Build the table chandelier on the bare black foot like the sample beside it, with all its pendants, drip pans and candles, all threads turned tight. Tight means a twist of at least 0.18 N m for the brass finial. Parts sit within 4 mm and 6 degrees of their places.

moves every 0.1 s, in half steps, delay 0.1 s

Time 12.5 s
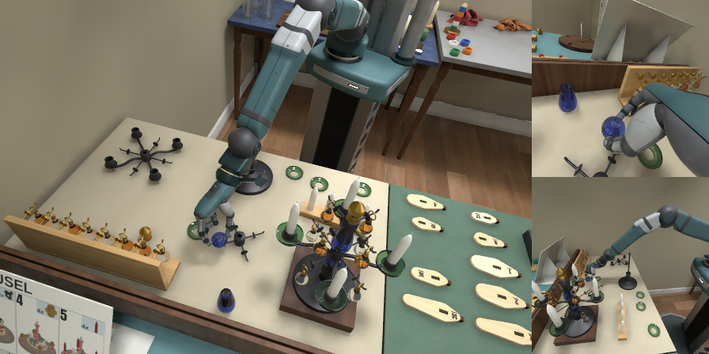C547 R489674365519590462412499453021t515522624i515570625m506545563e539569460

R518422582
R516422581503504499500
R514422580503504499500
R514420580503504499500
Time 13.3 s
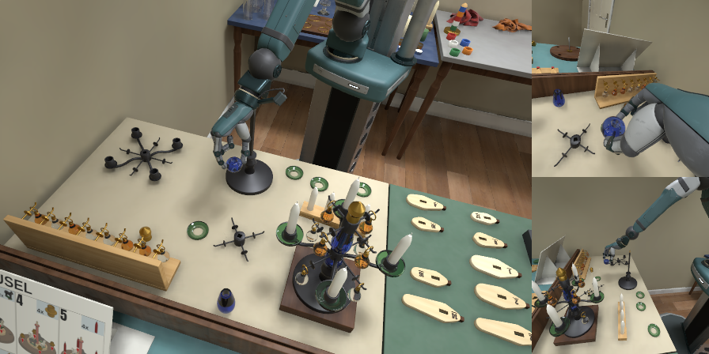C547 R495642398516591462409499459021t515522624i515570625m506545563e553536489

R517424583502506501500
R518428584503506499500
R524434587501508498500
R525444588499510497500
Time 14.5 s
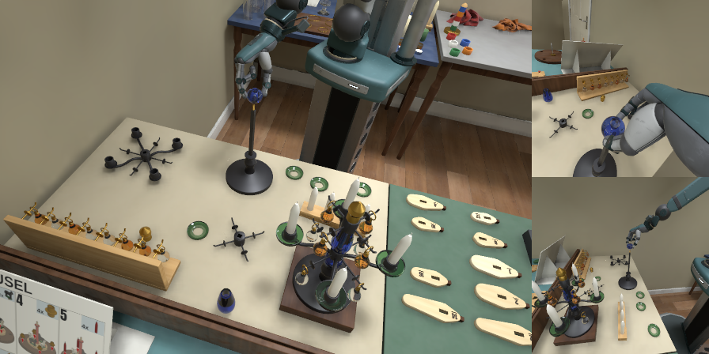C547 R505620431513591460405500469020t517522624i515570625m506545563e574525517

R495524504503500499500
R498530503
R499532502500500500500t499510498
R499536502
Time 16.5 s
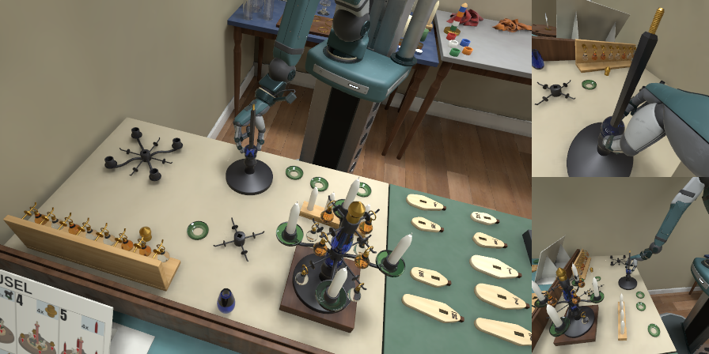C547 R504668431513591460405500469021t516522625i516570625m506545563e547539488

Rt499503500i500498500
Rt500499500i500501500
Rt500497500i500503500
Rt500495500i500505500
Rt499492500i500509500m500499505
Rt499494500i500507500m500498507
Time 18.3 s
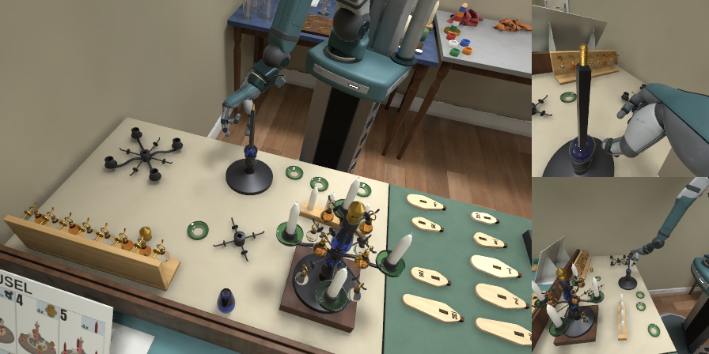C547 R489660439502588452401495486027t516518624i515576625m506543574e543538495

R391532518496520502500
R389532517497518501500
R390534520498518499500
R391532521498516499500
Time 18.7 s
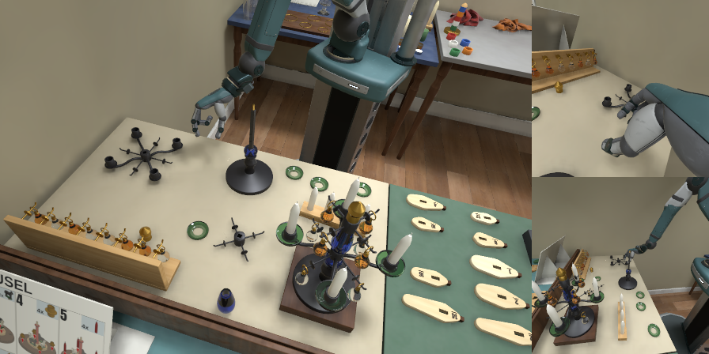C547 R467667442495586450400494500028t516517625i515576625m506544574e530547493

R391532521498516499500
R390534522497516498500
R391534525497518498500
R393534526498516496500
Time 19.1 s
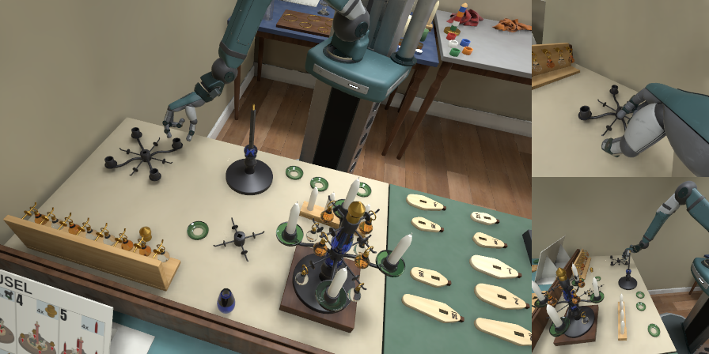C547 R445674446491586449401496511028t516517625i515576625m506544574e519558494

R400532526498516496500
R418526522498514496500
R439518518497510498500
R465510512498506499500
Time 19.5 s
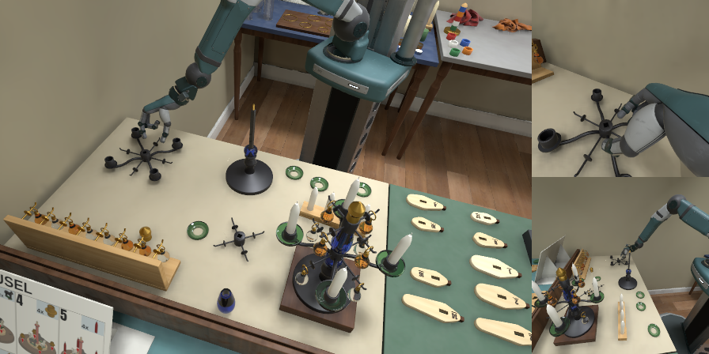C547 R426680450489585449402500522028t516517625i515576625m506544574e511569495

hold
hold
hold
R498516492500498500500
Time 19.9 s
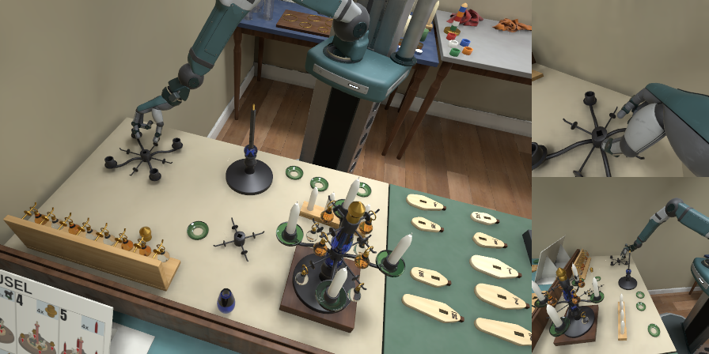C547 R423681452488585448403500523028t516517625i515576625m506544574e510570496

R495532481
R494544474499496502500
R494542474
R496534479
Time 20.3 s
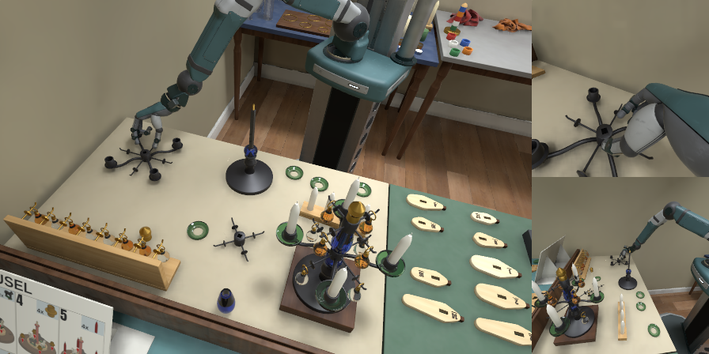C547 R422687448488585448402500521028t516517625i515576625m506544574e508577493

R497522485500498500500
hold
hold
hold
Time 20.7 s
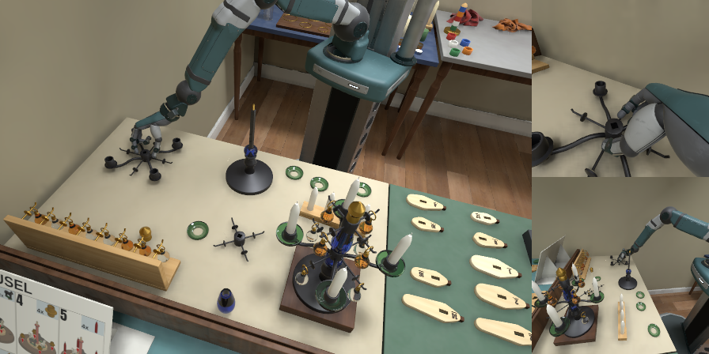C547 R422691445489584448402500520028t516517625i515576625m506544574e507580492

R500500500
Rt500506500i500496501
hold
Ri500496500
Rt500505500i500493500
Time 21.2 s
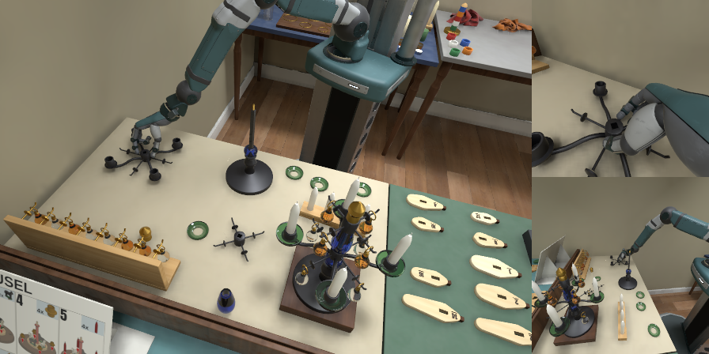C547 R421691445489584448402500520021t516522625i515573626m506544574e507580492

Rt500505500i500493500
hold
Rt500500499i500493499
Ri500495499
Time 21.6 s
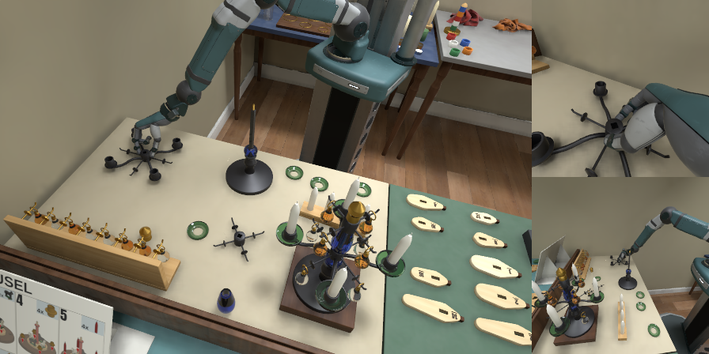C547 R422691445489584448402500520016t516524625i515567626m506544574e507580492

Rt500507498i500494498m500500499
Rt500513497i501490497m500500497
Rt501517496i502487496
Rt501514497i502489497m500500497
Rt501509499i501493499m500500497
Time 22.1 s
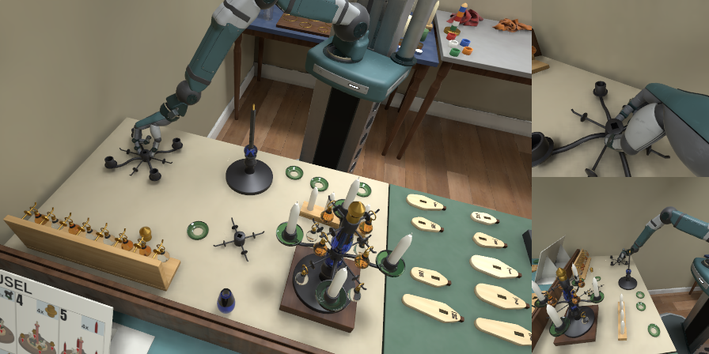C547 R422691445489584448402500520014t515526624i516565625m507544571e507580492

Rt500507499i500494499m500500497
Rm500500497
Rm500500497
R498500499508494498500m500500497
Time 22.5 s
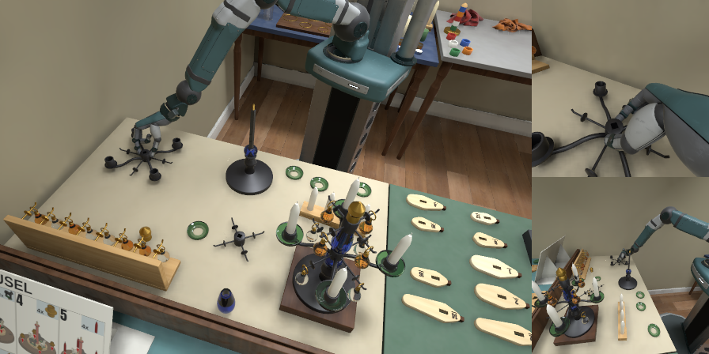C547 R422691445489584448402500520014t515525624i515566626m507544567e507580492

R498498499516486496500
R498498496523480497500
R498498496524476498500
R499498495524476498500
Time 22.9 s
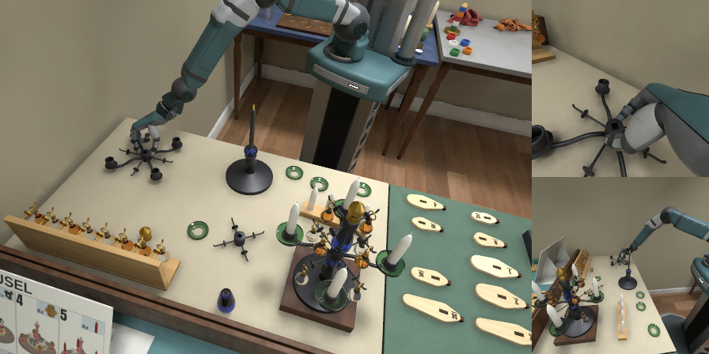C547 R421691445496591460400500508014t516525625i515566626m507544565e507580491

R499498495523476500500
R499498495518480501500
R499500497512488500500
R499500497505494499500
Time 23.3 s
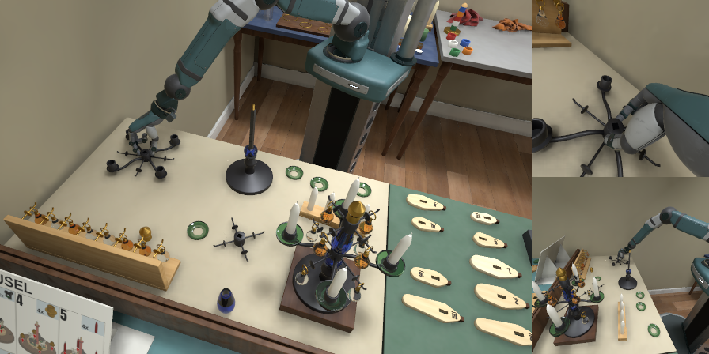C547 R421691445502596472400500494014t516525625i515566626m507544565e507580491

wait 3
Rt500512497i502490497m500501500
Rt500516496i502485495m500501499
Rt500517496m500501498
hold
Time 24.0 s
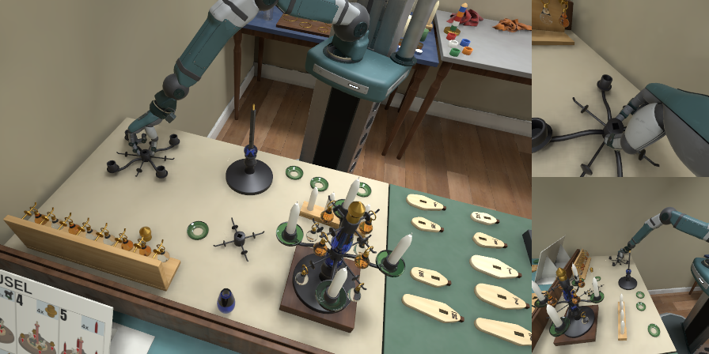C547 R421691445502596473400500493014t515526624i515565625m507545564e507581491

hold
Rt500508498i501492498
Rt500499500i500499500m500500501
Rt500497500i500502500
Rt500496500i500504500
Rt500491500i500510500m500500502
Rt500493500m500499505
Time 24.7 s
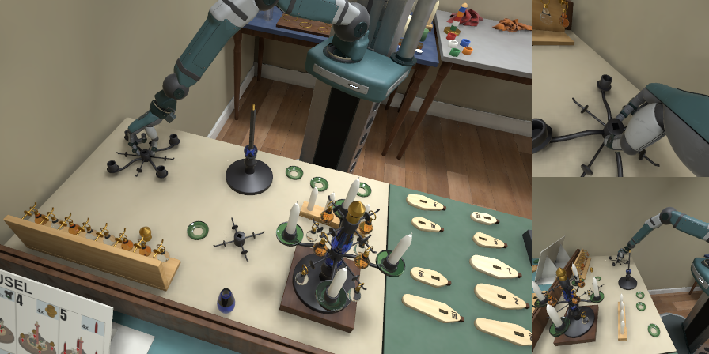C547 R421691445502596473400500493019t515522625i515569625m507545564e507581491

Rt500496500m500500506
Rm499500506
Rm499499505
hold
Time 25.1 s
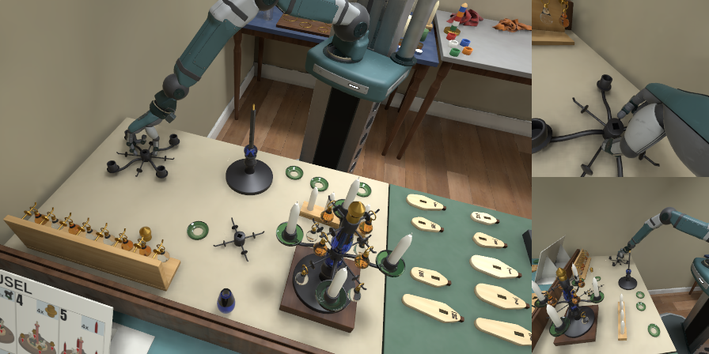C547 R421691445502596473400500493029t515517625i515577626m506544571e507581491

Rm500500502
Rm500500501
hold
hold
R502500501
R502502501
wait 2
Rt500505500i500494500
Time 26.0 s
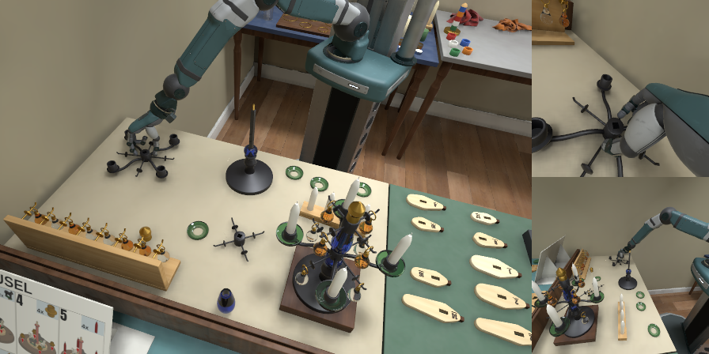C547 R421691445502596472400500493028t515517625i515577626m506543574e507580491

hold
Rt500505500i500494500
R500500500500500500500t500505500i500494500
Rt500504500i500494500
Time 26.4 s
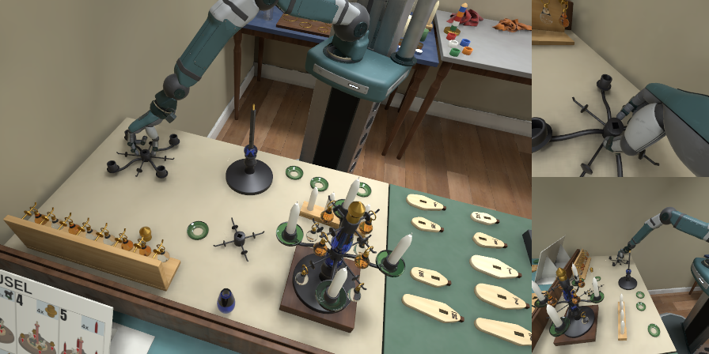C547 R421691445502596473400500493020t515522625i515571626m506543574e507580491

Rt500505500i500493500
Rt500505500i500493500
Rt500500499i500495500
R500502500t501512497i502487496m500500499
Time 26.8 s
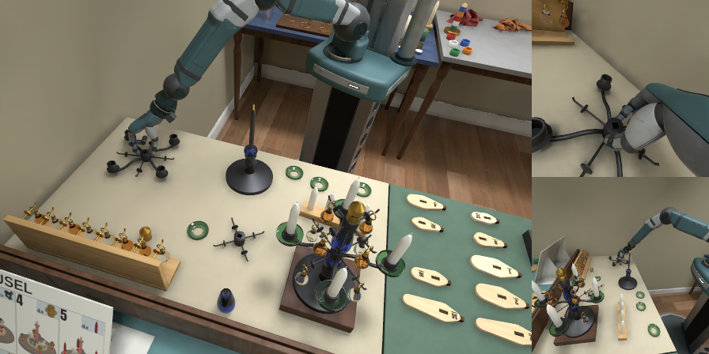C547 R421691445502596472400500493015t515525625i515567626m506543574e507580491

Rt502524492i504476491m500500497
Rt503533488i506468486
Ri505470486m500500497
Rt503533488i506469486m500500497
Rm500500497
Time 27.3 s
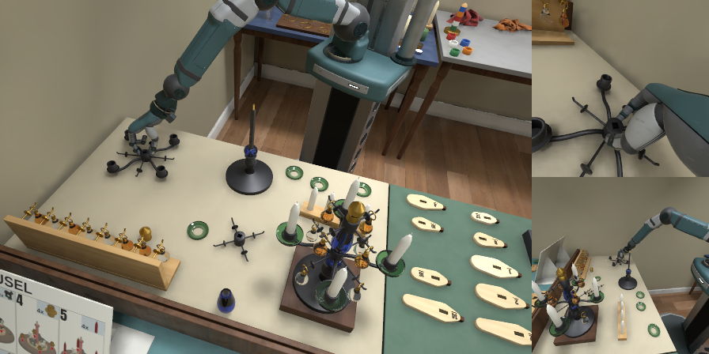C547 R421691445502596472400500493012t515527624i516565626m506543571e507581491

Rm500500497
hold
Rm500500497
R500490500
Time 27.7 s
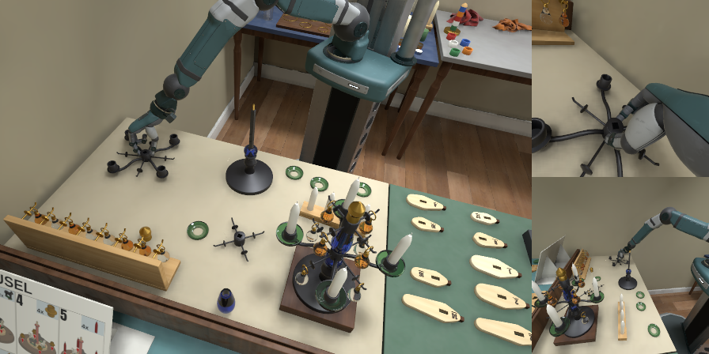C547 R421691445502596473400500493012t515526624i515564625m506544567e507580491

R500472500m500500497
R505452499
R516438496500498500500
R536428489501494498500t504533487m500501498
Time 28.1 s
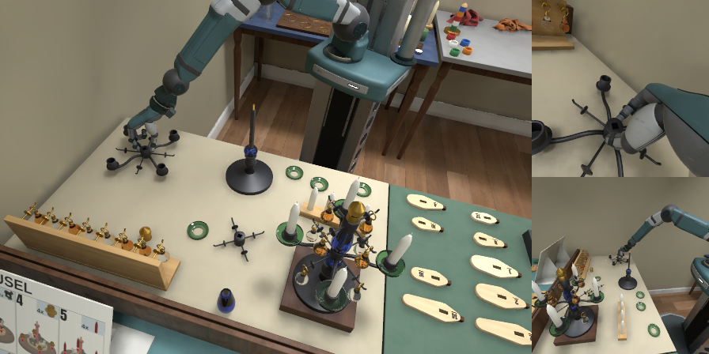C547 R423684444503596473400501492012t515526624i515564625m506543564e509574492

R557420482504492498500
R570414478502490497500
R574414476500492496500
R576414472499494495500
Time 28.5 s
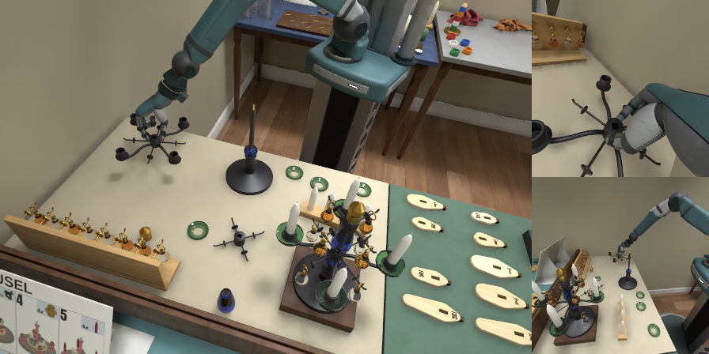C547 R436668440506596474401502487013t515526624i515564625m506544562e520558492

R576414472497496494500
R577412470494498494500
R576412472494500494500
R575414469492500493500
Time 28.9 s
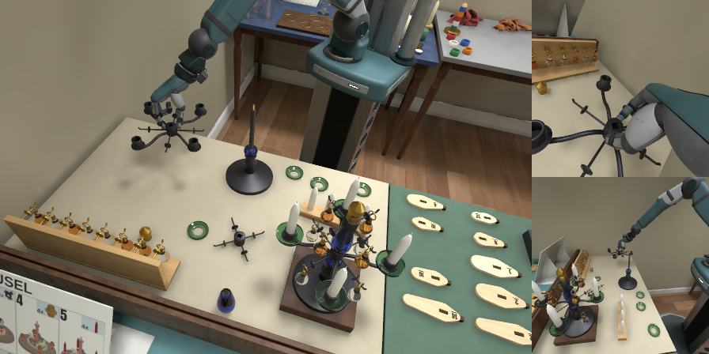C547 R453648434510595471401506485013t515527624i515564625m506544562e533545494

R575414469491500495500
R579414471491500495500
R582416473491500495500
R586422475493496496500
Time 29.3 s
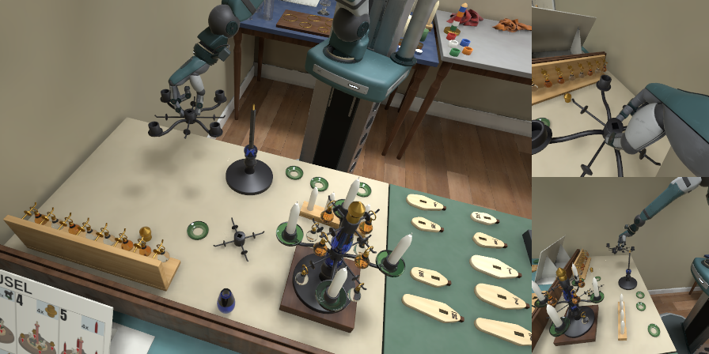C547 R467634429513593465401508485013t515527624i515564625m506544562e548535499

R590428480496492500500
R598436487499484502500
R606446496503478506500
R604460504507472508500
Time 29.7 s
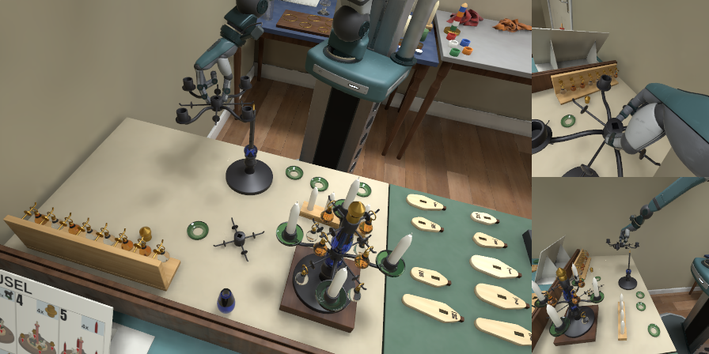C547 R489620427514593467404505472013t515527624i515564625m506544562e563528508

R595476511510470510500
R576486512510472510500
R554494510508478509500
R534496506506486506500
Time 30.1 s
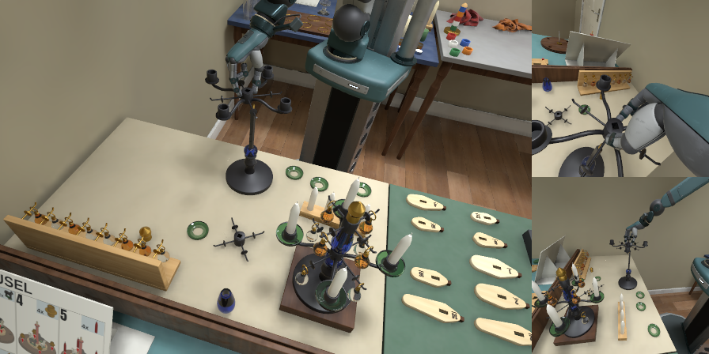C547 R502618430513596474410500456013t515526624i515564625m506544562e572525516

hold
R505496499500498500500
hold
hold
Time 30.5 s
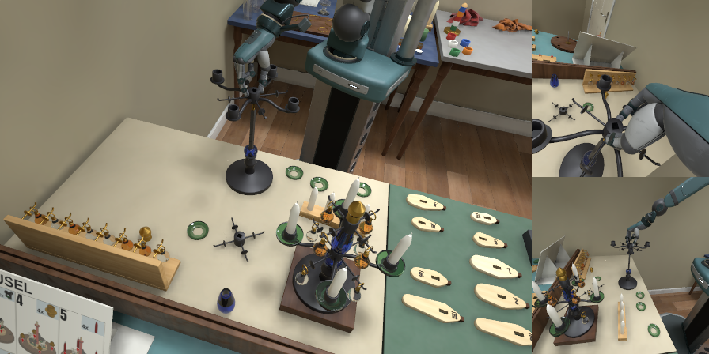C547 R504618430513596476411500454013t515526624i515564625m506544562e573525516

hold
R500504500498502499500
R499514502497504498500
R501524503497504498500t505533487m500501500
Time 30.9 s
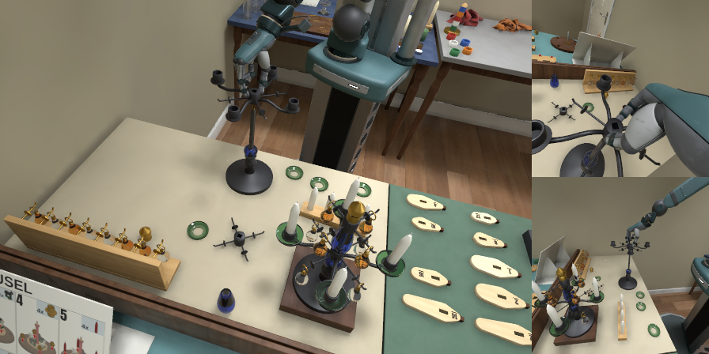C547 R504620430513596474411500455013t515526624i515564625m506544562e573525516

R501528503
R500530500498502499500
R500534500
R500548500
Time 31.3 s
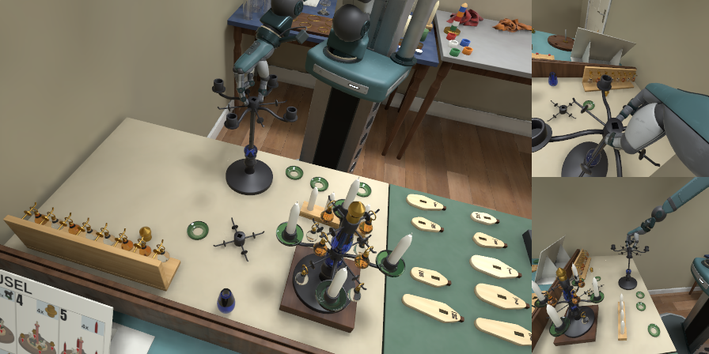C547 R504626430513595473410500457013t516526624i515564625m506545562e570525513

R502570501
R502600501t502532487
R493502492501500498500
R491504488500500500500
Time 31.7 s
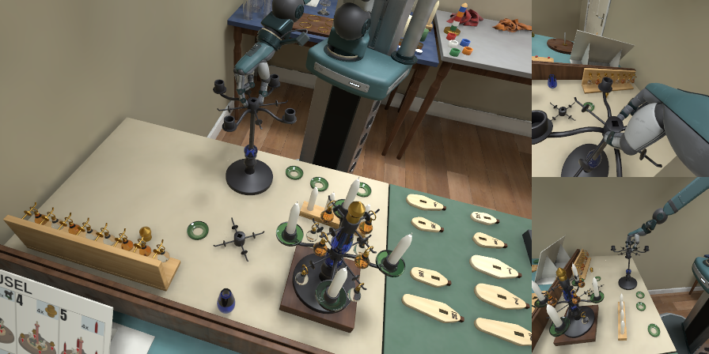C547 R505629430513595472410499456013t517527623i515565625m506545562e569526511

hold
R491446495495500504500
R492442493
R495466493496500502500t507533488
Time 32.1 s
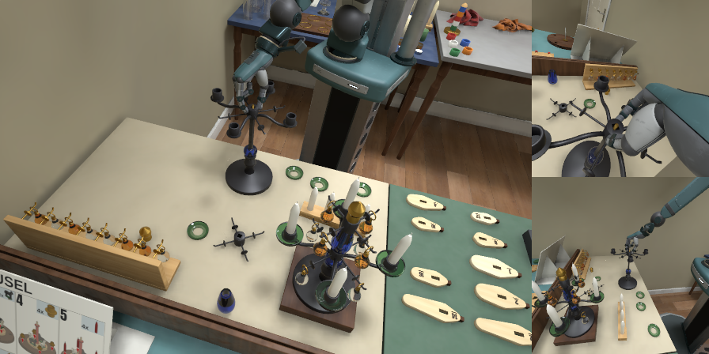C547 R504627429512595472410498456014t514525624i515563625m506545562e569526512

hold
R493494496i505472488
hold
R494494499
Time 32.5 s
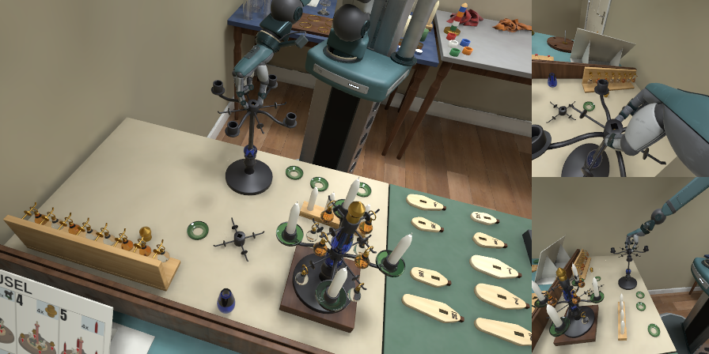C547 R504627429512595472410498457014t515525624i516563625m506545562e569526512

R493494500499502502500
Rt506535487
hold
hold
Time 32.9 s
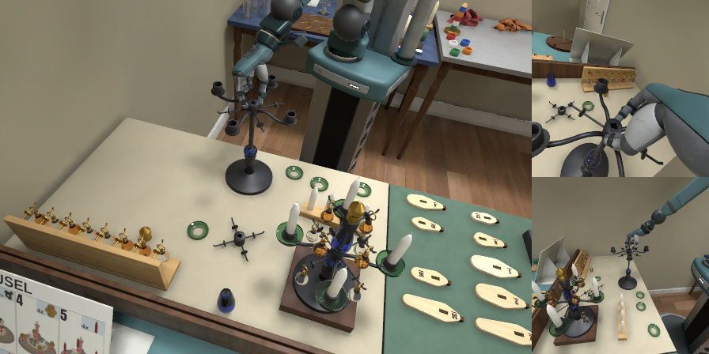C547 R503627430512595472410498457014t517524624i517563625m506545562e569526512

R497494498
R498494499
R500494500
R500494500499500502500
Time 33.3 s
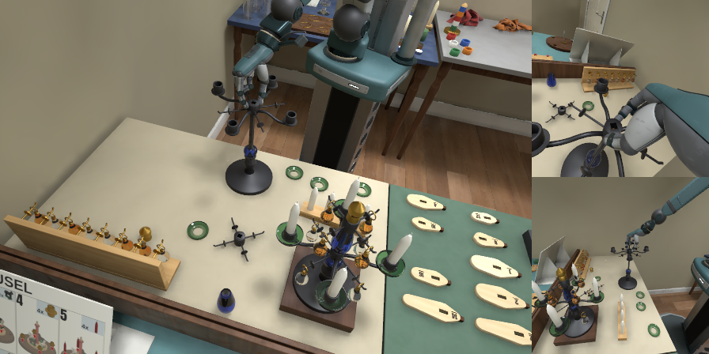C547 R504627430512595471410498457014t517525624i517563625m506545562e570526513

R500494500
hold
Rt507534487
hold
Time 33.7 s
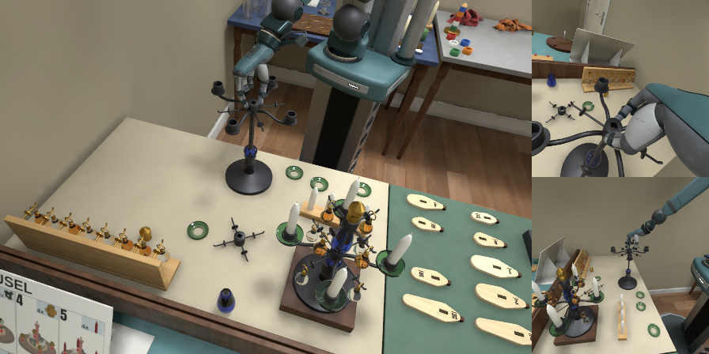C547 R504627430511595471410498457014t517525624i517563626m506545562e570525513

hold
hold
R500498500498502499500
hold
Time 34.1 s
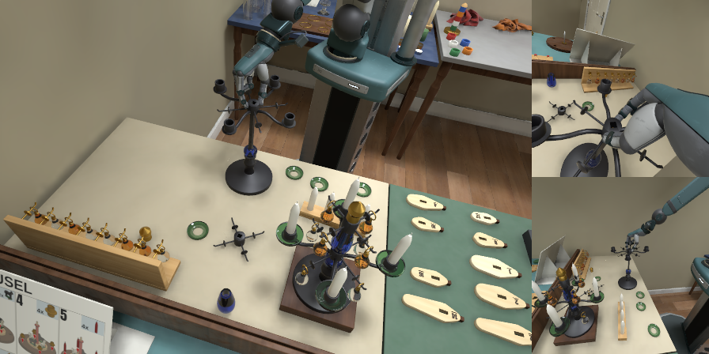C547 R504627430512595471410498457014t519526624i517563626m506545562e570525513

R497500501498504499500
R497500501499504497500
R499500502499504497500
R499502502
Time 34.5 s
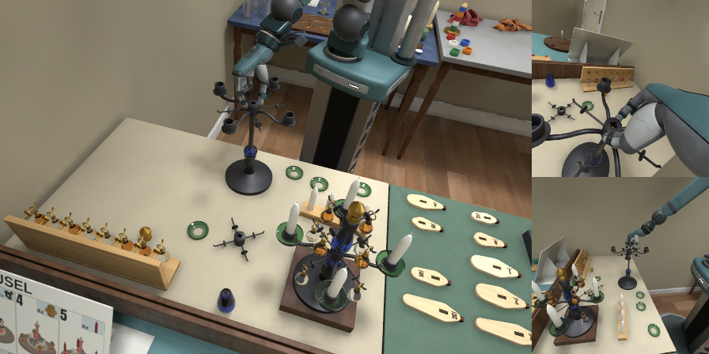C547 R504628430512595470409499459014t519526624i517564626m506545562e570526512

R499504502498504499500
R499506502
R498508499
R498510499
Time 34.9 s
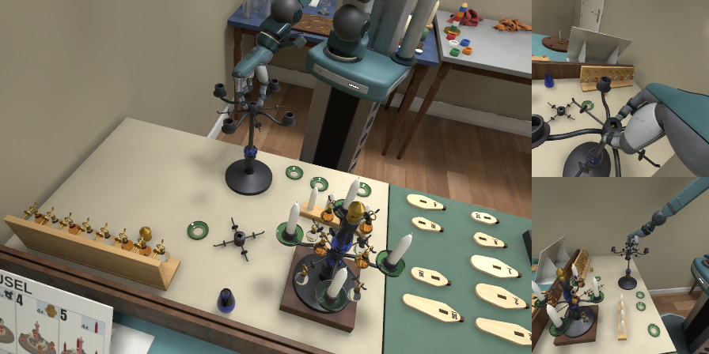C547 R503629431513594469408499460014t519526624i517563626m506545562e569526512

R498512499
R498512499
R500512500
R500512500
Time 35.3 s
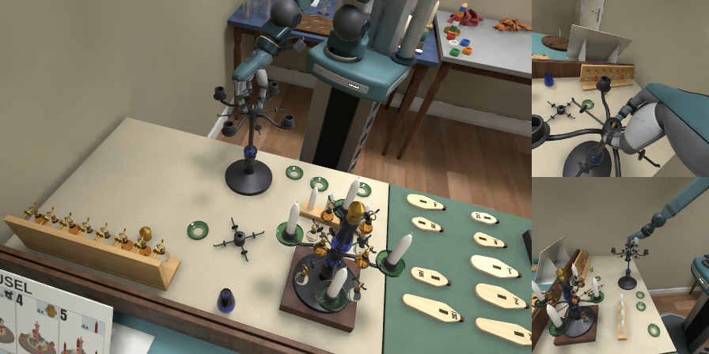C547 R504631431512594469408499460014t519526624i517564626m506545562e568526511

R498512499
R498512499
R500510500
R500510500
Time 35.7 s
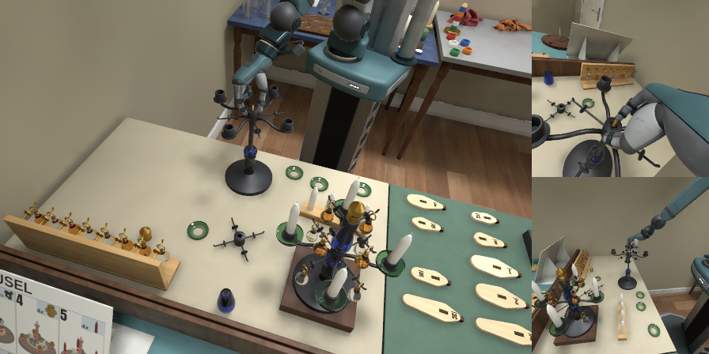C547 R504634431512594469408499460014t519526624i517563626m506545562e567527509

R500510500
R500510500
R500512500
R500512500t505534486
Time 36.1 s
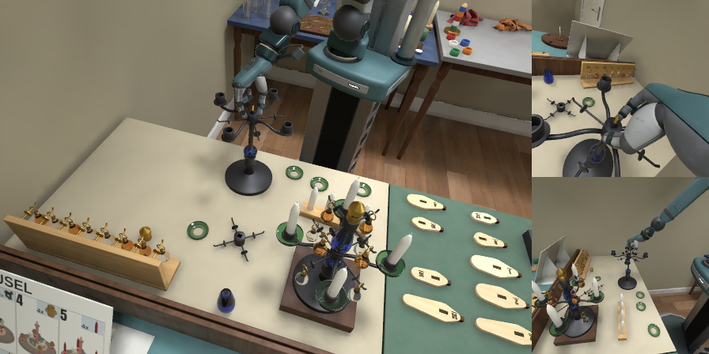C547 R503636430512594469408499460014t519526624i517563626m506545562e565527508

R500512500
R500510500
R500510500
hold
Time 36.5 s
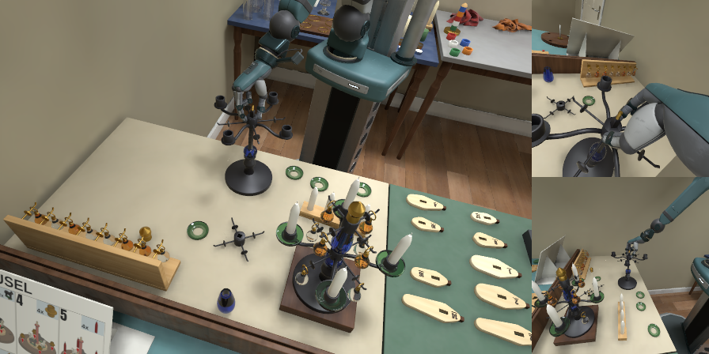C547 R503639431512594469408499460014t520526624i517564626m506545562e564527507

hold
hold
hold
R498506499501500498500
R499518497
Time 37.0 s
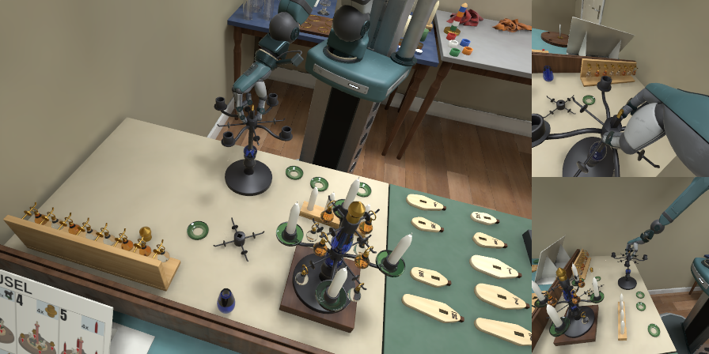C547 R503639431512594469408499460014t520526624i517563626m506545562e563528506

R499534497
R499544497
R498546499
R500544500
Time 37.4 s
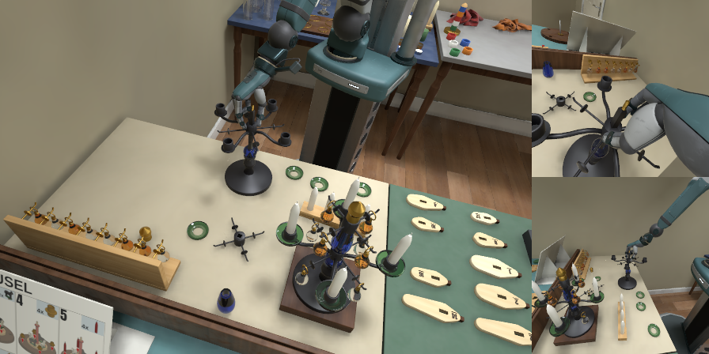C547 R503647430513594470408500460014t519526624i517563626m506545562e559530501

R500544500
R498544499
R500534500499502497500
R500520500
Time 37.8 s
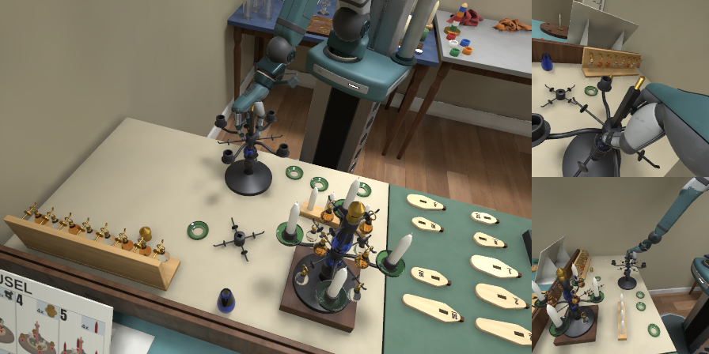C547 R503656430513594470408500460014t519526624i517563626m506545562e553534495

R500510500495508497500t506534486
R501504503489512496500
R501502503487516495500
R501502503488516493500
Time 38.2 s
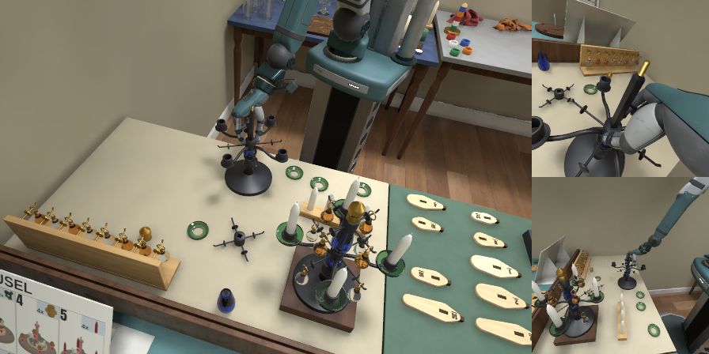C547 R503659430513592464406500466014t519526624i517564626m506545562e552535494

R501498503485516494500
R501500503485514494500
R501500503487514495500
R501498503489512496500
